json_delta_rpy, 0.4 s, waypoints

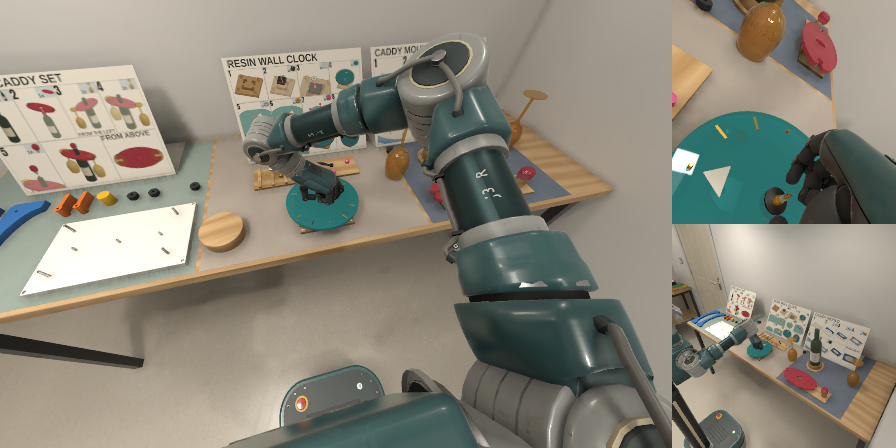R 545 -83 41, 0 -1 -100, -17 -98 1, 18, tips 17 24 106, 17 70 108, 6 44 74, -10 40 66, -22 39 60. Base. Head -14 53. Camera 127 -19 493, 58 -14 -80, -24 -97 0

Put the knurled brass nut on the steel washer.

{"arm": {"position": {"x": 0.0, "y": -0.2, "z": 25.9}, "thumb": {"thumb_x": -0.1, "thumb_y": 0.5, "thumb_z": 0.4}, "index": {"index_x": -0.1, "index_y": 0.1, "index_z": -0.1}, "middle": {"middle_x": 0.0, "middle_y": 0.0, "middle_z": -0.1}, "ring": {"ring_x": -0.1, "ring_y": -0.1, "ring_z": -0.2}, "little": {"little_x": 0.2, "little_y": -0.1, "little_z": 0.0}}, "head": {"pan": 0.1, "tilt": -0.1}}
